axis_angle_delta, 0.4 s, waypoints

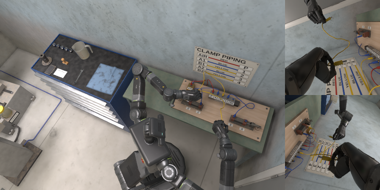R 478 -127 310, 84 44 -32, -42 90 15, 0, tips 18 38 107, 19 52 108, 6 46 63, -10 43 56, -22 42 51. L 477 123 310, 93 19 -32, -26 95 -20, 0, tips 17 -38 106, 19 -52 109, 7 -45 63, -10 -43 55, -22 -42 51. Base. Camera 11 -393 1594, 8 48 -87, 88 -45 -16

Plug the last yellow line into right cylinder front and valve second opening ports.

right position: 0.6 -0.1 -0.1; rotation: 0.01 -0.07 1.00 0.2; gripper: 0.1; thumb: 0.1 1.1 -0.6; index: 0.2 -1.0 -0.6; middle: 0.0 0.0 0.0; ring: 0.0 0.0 0.0; little: 0.0 0.0 0.0
left position: 0.9 -0.2 -0.1; rotation: 0.01 0.01 1.00 1.5; thumb: 0.1 -1.1 -0.6; index: 0.3 1.1 -0.8; middle: 0.0 0.0 0.0; ring: 0.0 0.0 0.0; little: 0.1 0.1 0.0
base: 0.0 0.0 0.0
